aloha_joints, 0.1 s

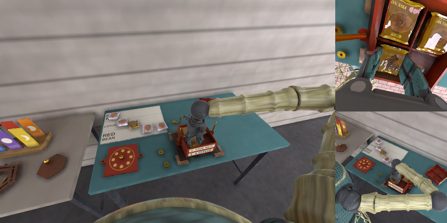R joints 110 60 59 134 88 73 -112, 530 -231 97, 0 0 -100, 6 -100 0, 53. Torso joints 618. Base. Head -10 41. Camera 133 -16 695, 74 -13 -66, -17 -98 0
[1.917, 1.042, 1.034, 2.332, 1.531, 1.283, -1.947, 0.47, 0.618, 0.000, 0.000, 0.000, -0.174, 0.722]

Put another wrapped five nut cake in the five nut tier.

[1.914, 1.042, 1.031, 2.332, 1.527, 1.280, -1.947, 0.59, 0.619, 0.000, 0.000, 0.000, -0.171, 0.722]
